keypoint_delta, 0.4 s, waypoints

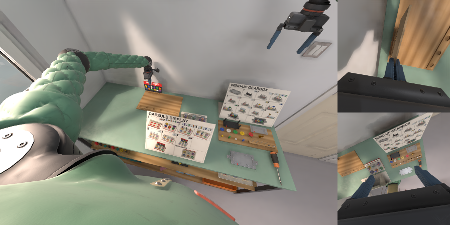R 529 242 556, 0 100 0, 93 0 -38, 110. L -179 702 892, 0 100 0, -24 0 -97, 4. Base. Head 22 52. Camera 836, 0 79 61, 100 0 0

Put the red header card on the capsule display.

R500499499500501501500501501 L524446475504500508502500499 B500500500
